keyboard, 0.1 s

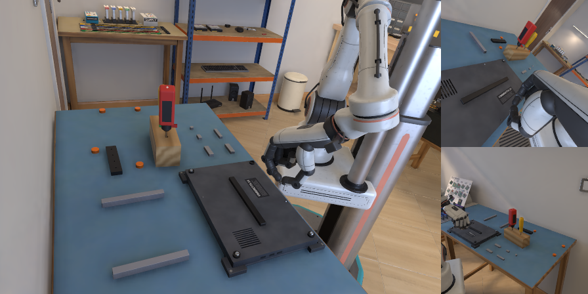R 221 476 637, 0 100 0, -73 0 68, 0, tips 25 55 155, 26 77 157, 10 64 89, -14 61 79, -32 60 72. Base. Camera 1345, 7 52 85, 99 -13 0

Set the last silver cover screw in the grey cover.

> index 0 0 1 middle 0 0 1 ring 0 0 1 little 0 0 1 B 1 -1 0.0
